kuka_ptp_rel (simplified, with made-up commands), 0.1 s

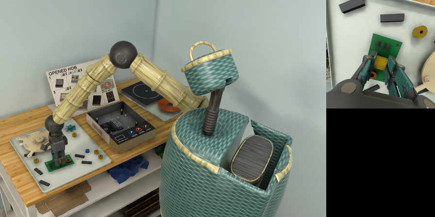R joints 126 -14 22 90 -18 -36 -26, 748 96 35, 0 0 -100, 90 -43 0, 29. Torso joints 683. Base. Camera -215 926 1233, 37 -74 -57, -86 -50 10

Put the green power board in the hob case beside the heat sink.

PTP_REL {A1 1.43, A2 1.28, A3 0.56, A4 0.81, A5 -0.53, A6 -1.04, A7 -1.59}
GRIP(23.6)
